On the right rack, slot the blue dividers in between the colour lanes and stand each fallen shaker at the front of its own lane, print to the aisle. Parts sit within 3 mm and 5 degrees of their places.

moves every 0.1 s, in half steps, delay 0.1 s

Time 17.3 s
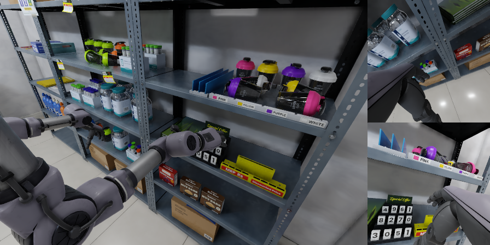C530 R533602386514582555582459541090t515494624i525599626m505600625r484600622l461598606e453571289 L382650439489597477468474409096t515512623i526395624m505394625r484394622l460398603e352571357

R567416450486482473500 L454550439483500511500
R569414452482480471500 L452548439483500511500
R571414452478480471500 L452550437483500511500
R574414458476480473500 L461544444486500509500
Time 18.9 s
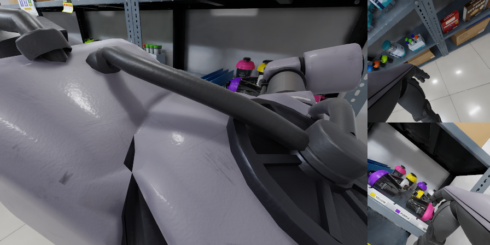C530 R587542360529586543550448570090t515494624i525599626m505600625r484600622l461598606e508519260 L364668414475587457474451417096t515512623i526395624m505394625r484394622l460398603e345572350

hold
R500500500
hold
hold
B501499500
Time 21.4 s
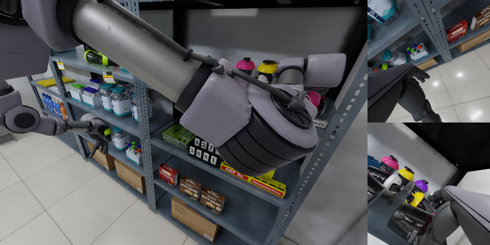C530 R610550390529585543551448569091t515494624i525600626m505600625r484600622l461598606e527528293 L383668439476587456475451416096t515512623i526395624m505394625r484394622l460398603e365572375

R511530515
R507520510
R502510504
hold
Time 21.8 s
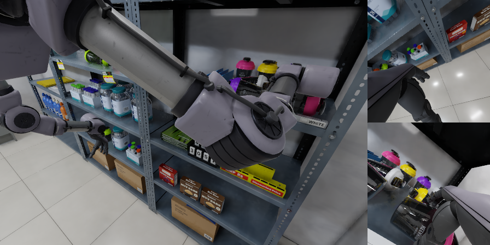C530 R612556393529585543551448569091t515494624i525600626m505600625r484600622l461598606e525534301 L383668439476587456475451416096t515512623i526395624m505394625r484394622l460398603e365572375

hold
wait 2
Rt500504500i500497500m500496500r500497500l500499500
Rt500506500i500495500m500495500r500495500l501496502
Rm500495500l501494503
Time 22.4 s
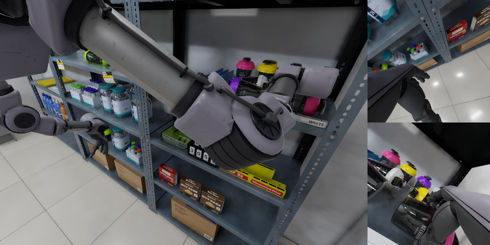C530 R612556393530585543551448569087t515496624i525598626m505598625r485598622l461597606e525535301 L383668439476587456475451416096t515512623i526395624m505394625r484394622l460398603e365572375

Rt500505500i500496500m500495500r500495500
Rt499500500i500496500m500495500r500501500l500499501
Rt500505501i500499500m500499500r500499500l500498501
Rt500516501i500495501m500498500r500498500l501497501
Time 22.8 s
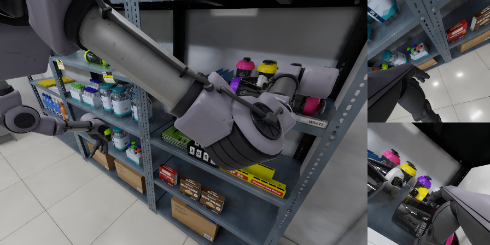C530 R612556393530585543551448569079t515498624i525593626m505592625r485597622l462592608e525535301 L383668439476587456475451416096t515512623i526395624m505394625r484394622l460398603e365572375

Rt501528500i499490501m500496500r500496501
Rt501534498i499485501m500493500r500495501
Rt501531497i499487500m500491499r501493501
R500494500i499486500m500490499r500493501l500497501
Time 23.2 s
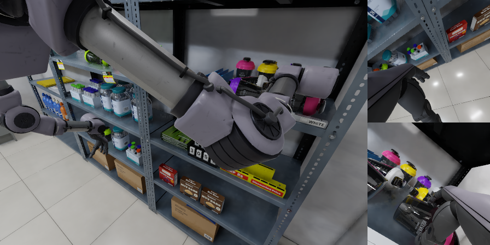C530 R612556393529585543551448569073t516504625i524590626m505593625r485599622l463590609e525535301 L383668439476587456475451416096t515512623i526395624m505394625r484394622l460398603e365572375

R500486500i499486500l500496501
R498470502498498498500t500529497i499487500
R492448504496494492500t500526498i499489500m500492500r500494501
R479430517495488482500t500524499i499491500m500493500l500499501
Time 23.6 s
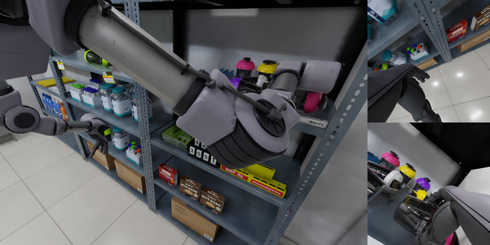C530 R611551393530585543549448570072t516503625i524590626m505592625r485598622l463589609e526533301 L383668439476587456475451416096t515512623i526395624m505394625r484394622l460398603e365572375

R464424536496480472500t499521499i500492500r500495501
R449424559502474464500t499520499i500493500m500494499
R440428578508474457500t499519499r500496501
R435446590512476459500t499518500i500494501m500495500
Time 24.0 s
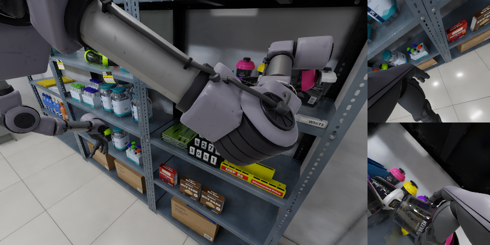C530 R603534403543577548524440576073t516503625i524590626m505592625r485598622l463588609e527531300 L383668439476587456475451416096t515512623i526395624m505394625r484394622l460398603e365572375

R432464596514478463500t499516500i500495500r500497500
R428476600512482465500t499515500i500496500m500496500
R426488601508484465500t499517500i500495500m500495500
R424494603506486466500l499500500
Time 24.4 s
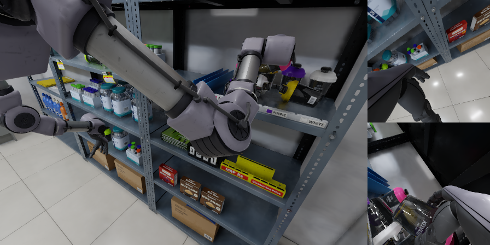C530 R588526425554559561494431572074t516502625i524590626m505592625r485598622l463588609e521543315 L383668439476587456475451416096t515512623i526395624m505394625r484394622l460398603e365572375

R424496601502488466500t499516500r500496500
R424500601496488468500t499515500m500496500l499500500
R422504603492488466500
R424506599490486467500t499514500i500496500l499500500
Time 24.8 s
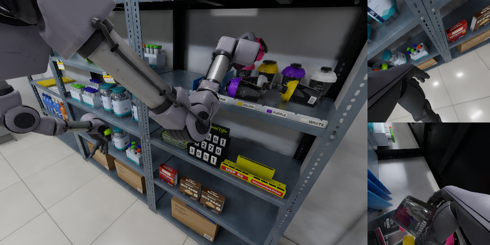C530 R571525448561544566470436571074t515503625i524590626m505592625r485598621l463589609e507552338 L383668439476587456475451416096t515512623i526395624m505394625r484394622l460398603e365572375

R424506597486484467500
R424506597484484467500
R424508597484482467500l499499500
R422512597484478469500t499513501i500497501l499499500
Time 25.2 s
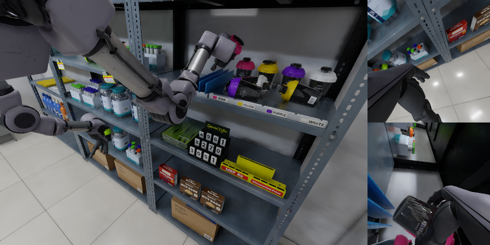C530 R554526470563535569447454572074t515503625i524590626m505592625r485598621l463589609e494551359 L383668439476587456475451416096t515512623i526395624m505394625r484394622l460398603e365572375

R420514597484474471500m500496500l500498500
R421516593486474473500t499512500l500499500
R421518591488472475500t500519499i500493500m500495499r501495501
R423526589493472478500t500530497i499488500m500492499r501493501l499499501
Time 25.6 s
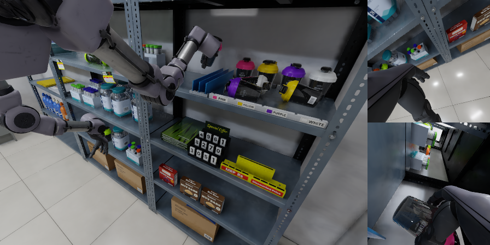C530 R537529491557530577427476564074t515502625i524590626m505592625r485598621l463589609e485543375 L383668439476587456475451416096t515512623i526395624m505394625r484394622l460398603e365572375

R423532587497470480500t501533497i499486500m500491500l499499501
R430540572499472482500t500529498i499487500m500490500l500496501
R443546557501476482500t500524499i500490500m500491500r501494501l500497501
R462548536503482484500t500522499i500491500m500493499l499499500
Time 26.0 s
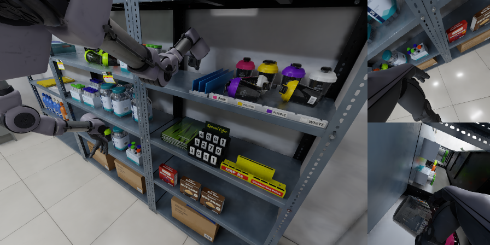C530 R519537510544524587412490547072t515503625i524589626m505592626r485598622l463588609e482532386 L383668439476587456475451416096t515512623i526395624m505394625r484394622l460398603e365572375

R479546517503484482500t500521499i500493500r501495501l499500500
R492542504501488486500t499519499i500494500m500494499r501496501l499500500
R500532500500494494500t499518499i500494500m500495500l499500500
R502522500500498498500t499516500i500495500r501497500l499500500
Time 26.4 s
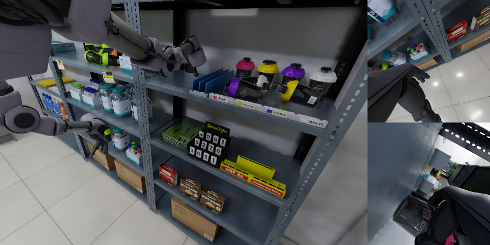C530 R515546513537517591407500537073t516503625i524590626m505592625r485598622l463588609e484525389 L383668439476587456475451416096t515512623i526395624m505394625r484394622l460398603e365572375

R502510500t499514500i500496500m500495500l499500500
Rt499512500i500497500m500496500r500498500l499500500
Rt499510500r501497500l499500500
Rt499509500i500498500l499500500
R500502498t499508500m500497500l499500500
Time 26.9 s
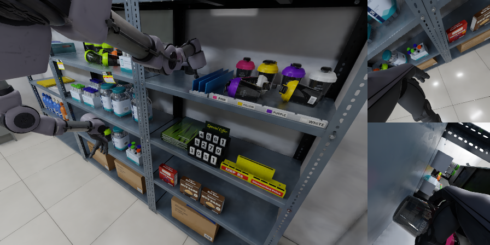C530 R515548513536517592407500537074t515502624i524590626m505592625r485599621l463589609e485523389 L383668439476587456475451416096t515512623i526395624m505394625r484394622l460398603e365572375

R502508498498500502500i500499501l499500500
R504516496t499507501l499500500
R506518494498500500500t499506501i501499500l499500500
R504520494t500509501i500497500l499500500
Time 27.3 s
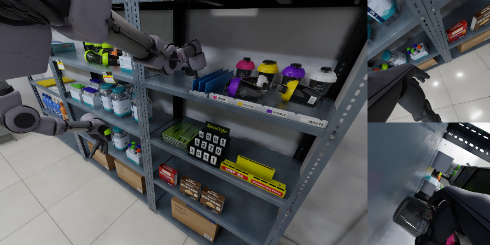C530 R515550513536518591407500537075t515502624i524591626m505592625r485598621l463590609e485523389 L383668439476587456475451416096t515512623i526395624m505394625r484394622l460398603e365572375

R502514498498500502500t500516500i500495500m500495500r501496501l500499500
R502506500t500525499i500491501m500493500r501495501
Ri500490500m500492499l500497501
R500504498t502523499i500491500l501496501
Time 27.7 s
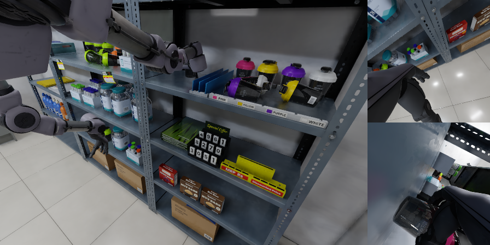C530 R516552512536520591407499537073t514503625i524590626m505592625r485599622l463590609e486522389 L383668439476587456475451416096t515512623i526395624m505394625r484394622l460398603e365572375

Rt503521499i500492500
Rt503520499i500493500m500493500l500497501
Rt501510500i500497500m500497500r500498500l500499501
Rt499500500i500500501m500501500r500501500l500500501
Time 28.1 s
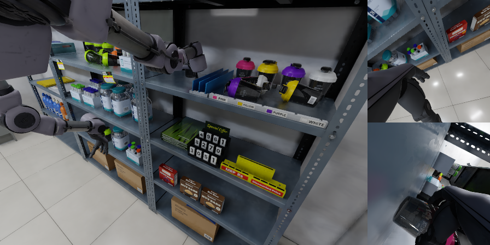C530 R516552512536519591407499537073t514503624i524589626m505592625r485599622l463589609e486522389 L383668439476587456475451416096t515512623i526395624m505394625r484394622l460398603e365572375

Ri500501500l500501500
Rt499500500m500501500r500501500
Rt500500501i500501500m500501500r500501500l500501500
Rt500499500i500501500m500501500r500502500
Rt501495500i500505500m500505500r500505500l499504498
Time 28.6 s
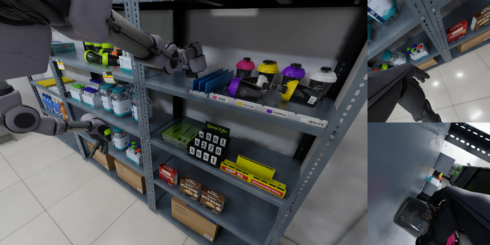C530 R516553512536520591407499537077t513501624i525591626m505594625r484600621l463591608e486523389 L383668439476587456475451416096t515512623i526395624m505394625r484394622l460398603e365572375

R500500500t501492500i501508500m500508500r499506500l498508496
Rt501491499i501509499m500508500r500504500l498509496
Ri501506499m500505500l499507497
Rl499505498
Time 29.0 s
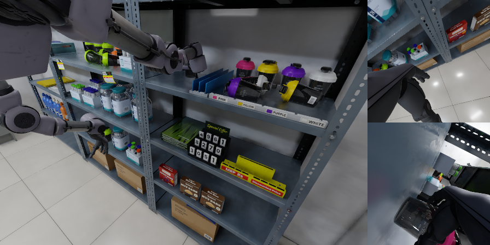C530 R516553512536520591407499537092t514493624i525599626m505601625r484606622l462595607e486523389 L383668439476587456475451416096t515512623i526395624m505394625r484394622l460398603e365572375

Rt501499500i500502500m500501500
hold
Rr500499500
Rr500498500
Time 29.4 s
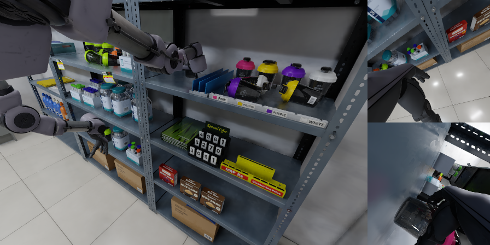C530 R516553512536520591407499537096t515490624i526603625m505603625r484606622l461599605e486523389 L383668439476587456475451416096t515512623i526395624m505394625r484394622l460398603e365572375

R498498496r500497500
R495494488
R491490481
R486482469
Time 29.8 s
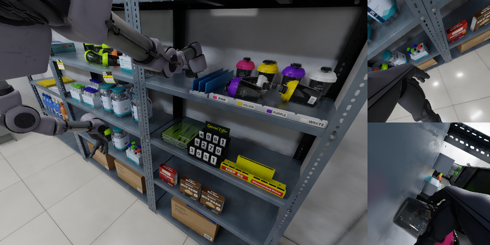C530 R515552511536520591407499537096t515491624i526603625m505603625r484604622l461599605e485526388 L383668439476587456475451416096t515512623i526395624m505394625r484394622l460398603e365572375

R481476455502500498500
R481472453498502506500
R484466465491504523500
R495460476484508533500
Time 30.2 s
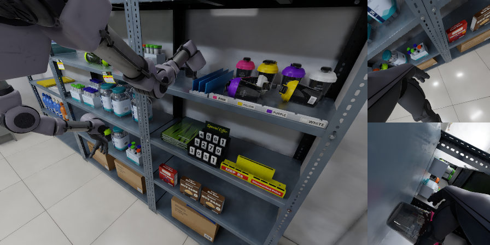C530 R512548502536521591407498537096t515491624i526603625m505603625r484603622l461599605e478541380 L383668438476587456475451416096t515512623i526395624m505394625r484394622l460398603e365572375

R509464475478510535500
R530466464476514533500
R555472449474522530500
R576478435474528528500
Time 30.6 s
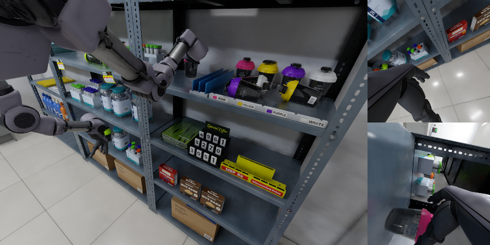C530 R514541495535543583413482546096t515491624i526603625m505603625r484603622l461599605e478542379 L383668439476587456475451416096t515512623i526395624m505394625r484394622l460398603e365572375

R588488429475530523500
R594492426479532519500
R598494424481534515500
R598498422483536515500
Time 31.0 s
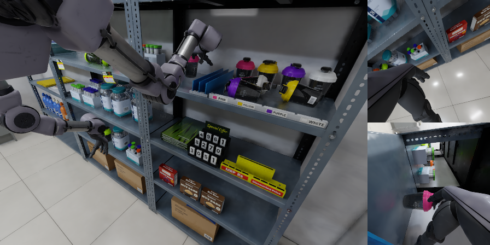C530 R532538479542564565430477568096t515491624i526603625m505603625r484603622l461599605e487543375 L383668439476587456475451416096t515512623i526395624m505394625r484394622l460398603e365572375

R596500424485536515500
R598500424487538515500
R598498424489538515500
R596500424491540515500
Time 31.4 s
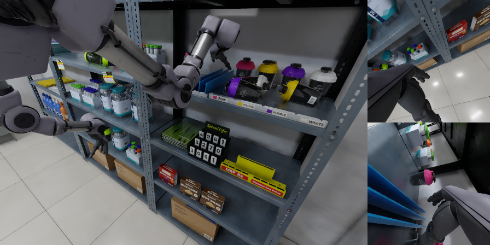C530 R554538461548576544454480586096t515491624i526603625m505603625r484603622l461599605e498543367 L383668439476587456475451416096t515512623i526395624m505394625r484394622l460398603e365572375

R596500426493542514500
R596500426495542516500
R600500424497544516500
R600502428499546518500
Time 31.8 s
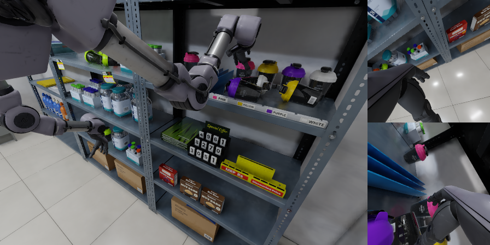C530 R576538444549584524486481597096t515491624i526603625m505603625r484603622l461599605e509540359 L383668439476587456475451416096t515512623i526395624m505394625r484394622l460398603e365572375

R600502430503548518500
R602500430507548518500
R608502428509550519500
R602502436513548517500
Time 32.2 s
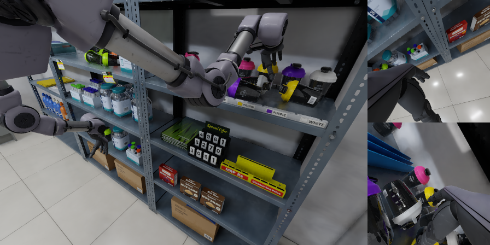C530 R598539427542590509524480595096t515491624i526603625m505603625r484603622l461599605e519534352 L383668439476587456475451416096t515512623i526395624m505394625r484394622l460398603e365572375

R591502445517544513500
R572504460517534509500
R543502481510520503500
R522500495506510502500
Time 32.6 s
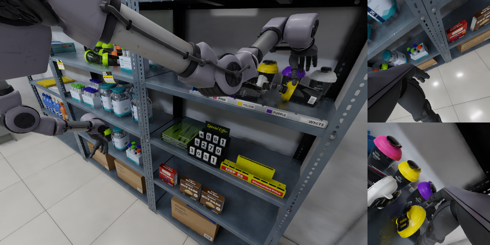C530 R618540414533594507555474579096t515491624i526603625m505603625r484603622l461599605e525525350 L383668439476587456475451416096t515512623i526395624m505394625r484394622l460398603e365572375

R510500501504504500500
R506500502
hold
hold
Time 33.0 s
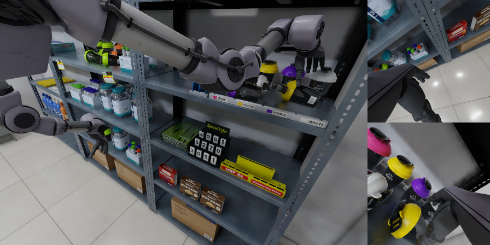C530 R621540414533594509559472576096t515491624i526603625m505603625r484603622l461599605e526523351 L383668439476587456475451416096t515512623i526395624m505394625r484394622l460398603e365572375

R500500500
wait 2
R502506500
R506514502502500500500
R510528503
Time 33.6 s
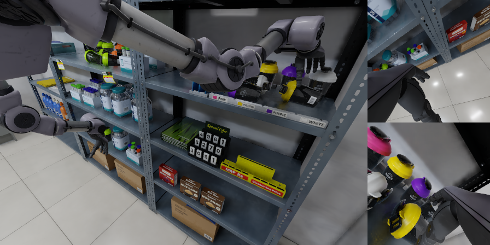C530 R622540414533594509559472576096t515491624i526603625m505603625r484603622l461599605e526523351 L383668439476587456475451416096t515512623i526395624m505394625r484394622l460398603e365572375

R514538505502498498500
R516546505504498498500
R518546503
R518544505
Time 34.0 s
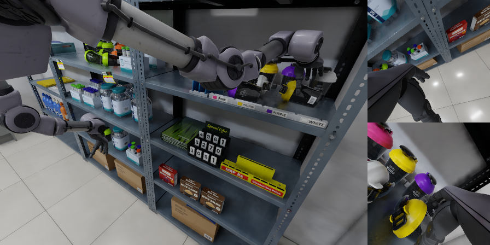C530 R625549415534593511558470576096t515491624i526603625m505603625r484603622l461599605e526523352 L383668439476587456475451416096t515512623i526395624m505394625r484394622l460398603e365572375

R514536505
R510528503
R506518502
hold
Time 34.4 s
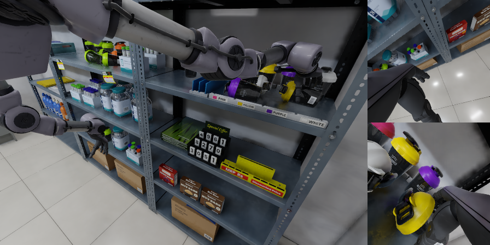C530 R628556415534593512558470575096t515491624i526603625m505603625r484603622l461599605e526518356 L383668439476587456475451416096t515512623i526395624m505394625r484394622l460398603e365572375

hold
R500500500
hold
Rt500503500i500499500m500498500r500498500l500498501
Rt500506500i500496500m500495500r501494500l501495502
Rt500509500i499493500m500492500r501491500
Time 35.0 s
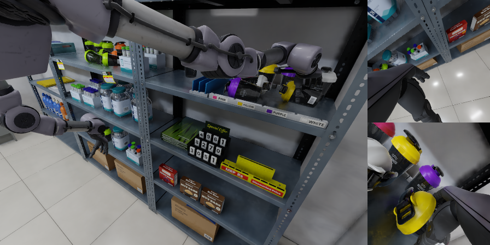C530 R628557416534593511558470575096t515491624i526602625m505603625r484603622l461598605e526517356 L383668439476587456475451416096t515512623i526395624m505394625r484394622l460398603e365572375

Rt500505500i499491500m500490500r501490500
Rt500506500i500496500m500495500r500495500l500498501
Rt500504500i500496500m500495500r500496500l501496502
Rt500509501m500499500r500496500l501495502
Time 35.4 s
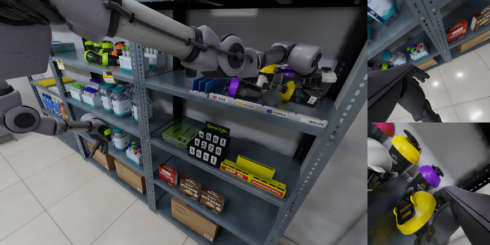C530 R628557416534593511558470575079t515499624i525593626m505593625r485592622l462594607e526517356 L383668439476587456475451416096t515512623i526395624m505394625r484394622l460398603e365572375

Rt501520500i499490501m500496500
R500498500t501531498i499485501m500493500
R500490500t501526499i499485501
R500480500t502524498m500491499r500496500l500498500
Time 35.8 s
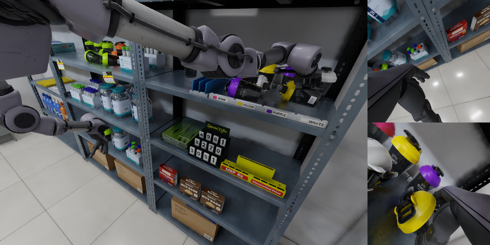C530 R628557416534593511558470575074t515504625i525594626m505592625r485589622l463589609e526517356 L383668439476587456475451416096t515512623i526395624m505394625r484394622l460398603e365572375

R500466498t502521499i499486500m500492499
R496456494498502502500t503519499i499487500
R485460489496506504500t502518500i499489501m500494500
R475468485496512506500t502517500i499491501m500495500r500498500
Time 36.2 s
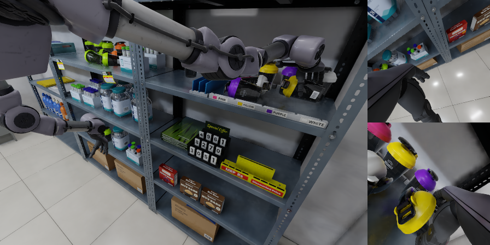C530 R628550415534594511559470575074t515503624i525592625m505591625r486588621l464587609e526518355 L383668439476587456475451416096t515512623i526395624m505394625r484394622l460398603e365572375

R462462494500522504500t501514500i499493501m500496500
R452448507508530498500i499492500
R449446517520532493500
R453448523530534492500t501515500
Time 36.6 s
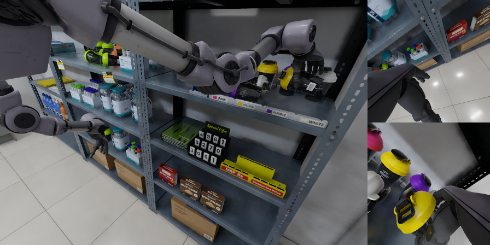C530 R620541414533594507570470565074t515503624i525593626m505591625r486587622l464587609e523527352 L383668439476587456475451416096t515512623i526395624m505394625r484394622l460398603e365572375

R456448529535534490500
R458450531539532490500t501513500i500493501m500497500r500499500
R462456528539526490500t501512500i500494501
R467462526537522490500t501511500
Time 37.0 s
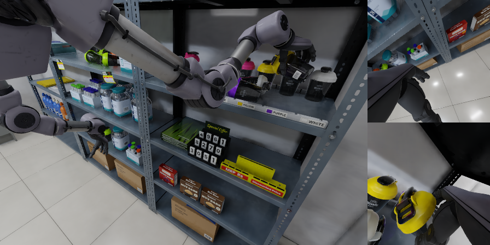C530 R610529420543588521580452535074t515503624i525593625m505591625r486587622l464587609e516536353 L383668439476587456475451416096t515512623i526395624m505394625r484394622l460398603e365572375

R477474519530514494500
R487486511518506497500t500512500i500493500
R496492504508502498500
hold
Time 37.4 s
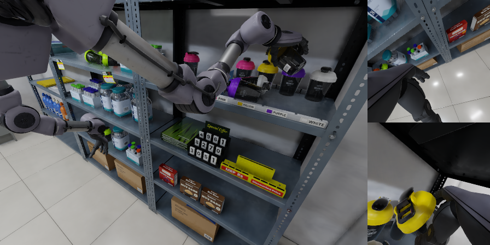C530 R605523424551579533580442515075t515502624i525593625m505591625r486588621l464587609e512540354 L383668439476587456475451416096t515512623i526395624m505394625r484394622l460398603e365572375

Rt501511501i500495501
Rt501509501m500498500
Rt501507501i500496501
Rt501510500i500494500m500497500 B499506500
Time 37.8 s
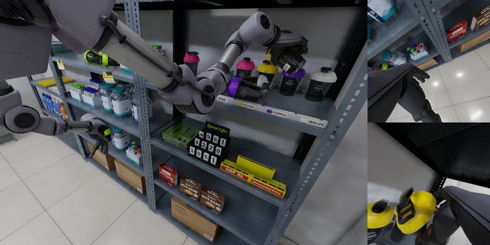C530 R605523425551579534580442514075t515502625i525593625m505592625r486588621l464587609e511540354 L383668439476587456475451416096t515512623i526395624m505394625r484394622l460398603e365572375

Rt501517500i499491501m500496500 B499517501
Rt502526499i499487501m500493500r500498500 B498529501
Rt502524499m500494500 B498539502
Rt502521499i499488500 B497549502
